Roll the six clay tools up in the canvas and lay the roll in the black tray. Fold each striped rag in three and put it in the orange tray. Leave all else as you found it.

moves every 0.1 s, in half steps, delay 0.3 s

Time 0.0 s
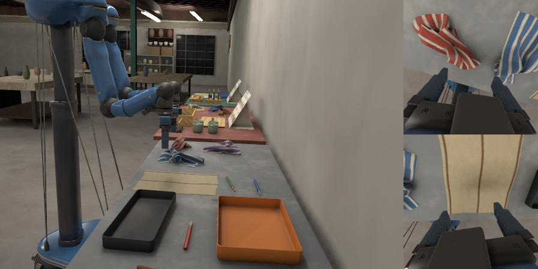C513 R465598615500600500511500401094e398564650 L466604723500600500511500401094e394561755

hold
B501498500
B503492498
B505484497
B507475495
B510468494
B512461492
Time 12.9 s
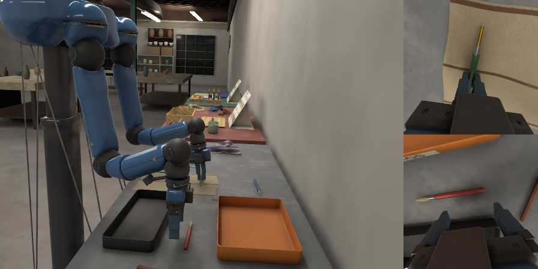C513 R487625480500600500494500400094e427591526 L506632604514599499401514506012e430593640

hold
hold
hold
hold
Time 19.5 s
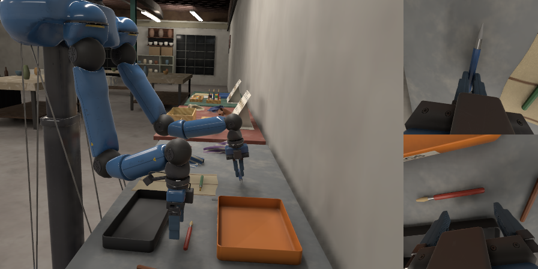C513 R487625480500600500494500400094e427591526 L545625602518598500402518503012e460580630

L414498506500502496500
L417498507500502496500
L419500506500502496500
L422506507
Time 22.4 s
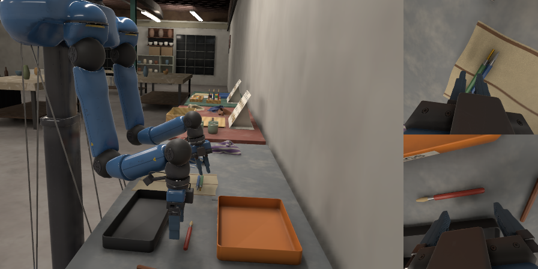C513 R487625480500600500494500400094e427591526 L510622596525597500406524475022e432592637

L525502470494470501500
L525502470494470501500
L525502470493470499500
L525502470493470499500
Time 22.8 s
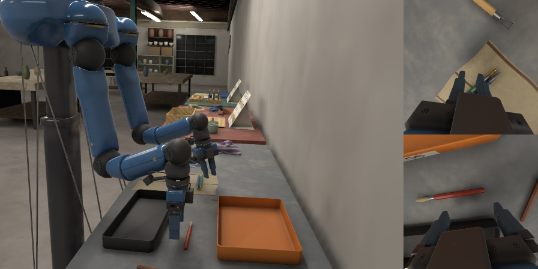C513 R487625480500600500494500400094e427591526 L516623590523597501415521452025e439589632

L525502470494470501500
L524502469492470502503
L524502469492470502500
L525502470494470501500
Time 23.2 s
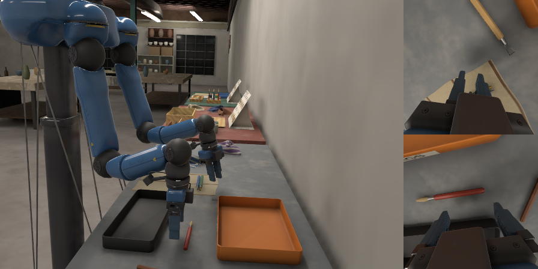C513 R487625480500600500494500400094e427591526 L521623583522597502429518432025e445586626

L526502469494470501500
L525502470494470501500
L525502470493468499500
L525502470493468499500
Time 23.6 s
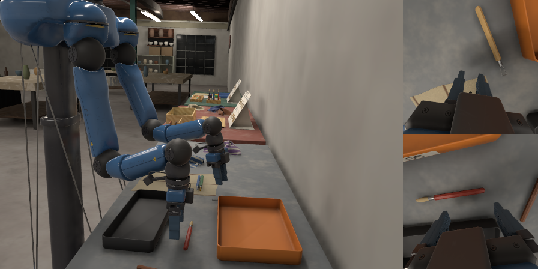C513 R487625480500600500494500400094e427591526 L527624576520598502447513416028e451582621

L525502470494470501500
L525502470494470501500
L525502470494472501500
L521500472494474501500
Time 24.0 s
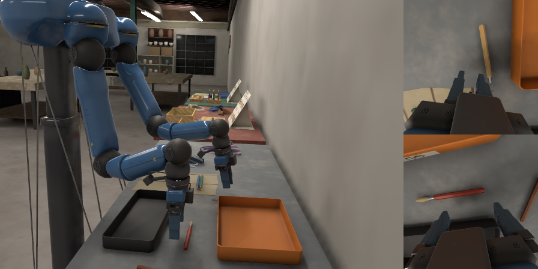C513 R487625480500600500494500400094e427591526 L533625569519598502469508405028e457577616

L519500476494476501500
L514500481494480501503
L511500487496486500500
L509500491497490499500
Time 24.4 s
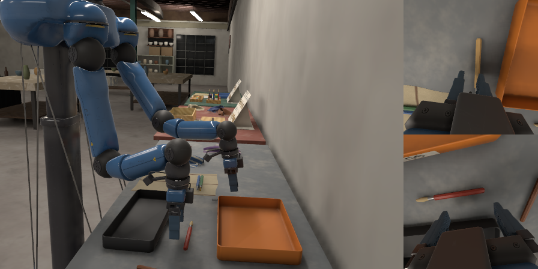C513 R487625480500600500494500400094e427591526 L538626563518598502490504401028e464569610

hold
hold
L500500500
hold
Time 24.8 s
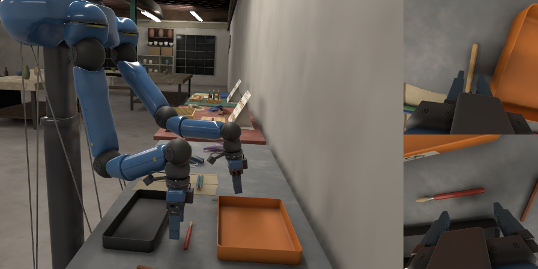C513 R487625480500600500494500400094e427591526 L541626560517599501502500400031e467565608

hold
hold
L500508500
L500516500
L501524502
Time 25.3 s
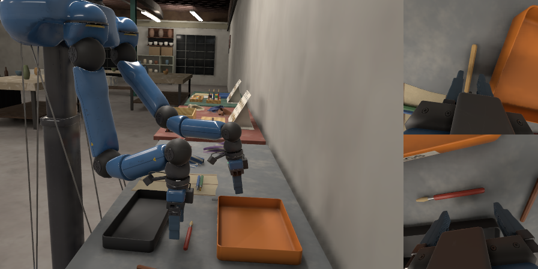C513 R487625480500600500494500400094e427591526 L541626559517599501503500400031e467565607

L499530503
L499530503
L501524502
L500516500
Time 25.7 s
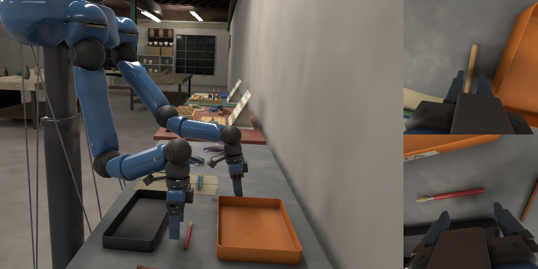C513 R487625480500600500494500400094e427591526 L541630559517599501503500400031e468565607

L500510500
L500506500
hold
hold
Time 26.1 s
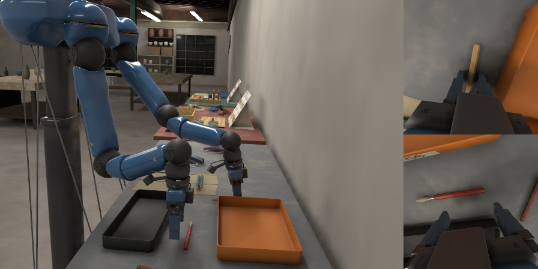C513 R487625480500600500494500400094e427591526 L541635560517599501503500400031e468564607

L500500500500500500496
hold
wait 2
L500500500500500500496
hold
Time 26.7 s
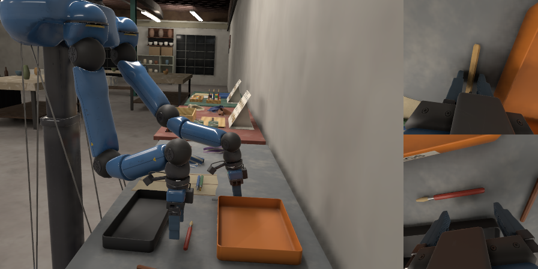C513 R487625480500600500494500400094e427591526 L541636560517599501503500400030e468564607

L500500500500500500496
hold
L500500500500500500496
hold
